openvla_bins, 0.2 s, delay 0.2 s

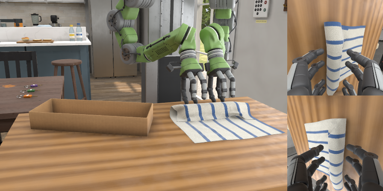R 186 11 964, 10 97 -23, -19 24 95, 58, tips 19 -37 146, 18 37 147, -18 37 147, -18 -37 147. L 296 4 986, 11 97 -23, 19 -24 -95, 58, tips 18 37 147, 18 -37 147, -18 -37 147, -18 37 147. Base. Camera 340, 0 -96 -28

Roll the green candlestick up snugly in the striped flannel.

128 128 128 128 128 128 117 128 128 128 128 128 128 128 128 128 128 128 128 128 132 128 128 128 128 118 128 128 128 128 128 128 128 128 128 128 128 128 128 128 128
